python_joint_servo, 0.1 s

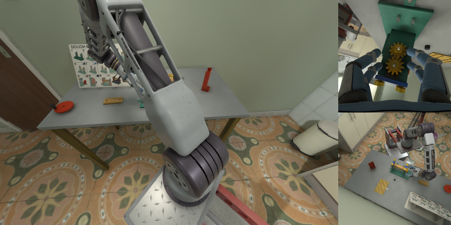R joints 11 40 90 -30 92 39, 751 -215 119, -67 -37 -64, 66 -70 -27, 56, tips 18 -37 147, 18 35 147, -18 38 147, -18 -38 147. Torso joints 308. Base. Head -51 47. Camera 291 128 480, 43 -53 -73, -78 -62 0
arm.servo_j([0.196, 0.696, 1.562, -0.522, 1.612, 0.683])
arm.gripper.move(0.056)
arm.move_thumb(0.018, -0.037, 0.147)
arm.move_index(0.018, 0.035, 0.147)
arm.move_middle(-0.018, 0.038, 0.147)
arm.move_ring(-0.018, -0.038, 0.147)
torso.move(0.308)
base.move(0.000, 0.000, 0.000)
head.move(-0.898, 0.817)

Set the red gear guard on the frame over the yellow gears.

arm.gripper.move(0.059)
arm.move_thumb(0.018, -0.038, 0.147)
arm.move_index(0.018, 0.038, 0.147)
head.move(-0.895, 0.817)
